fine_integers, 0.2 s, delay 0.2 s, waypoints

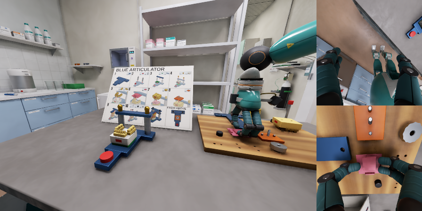R 382 -434 26, 0 0 -100, -79 61 0, 36, tips 0 -27 129, 12 26 130, -12 26 130. L 398 227 232, 0 0 -100, 0 -100 0, 126, tips 0 75 145, 12 -74 147, -12 -74 147. Base. Head -24 14. Camera 193 -38 207, 88 -39 -25, -41 -91 0
38194,-43363,2562,-13792,28197,14,3581,0,-2687,12921,1151,2594,13009,-1151,2614,13009,39794,22731,23180,31401,41,-25,12610,0,7514,14544,1152,-7407,14654,-1152,-7407,14654,0,0,0,-4193,2504

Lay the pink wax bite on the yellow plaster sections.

38197,-43345,2208,-13789,28195,4,3528,0,-2667,13022,1152,2560,13129,-1152,2580,13130,39868,22701,23241,31412,20,10,12610,0,7514,14544,1152,-7408,14653,-1152,-7408,14653,-28,47,0,-4197,2503
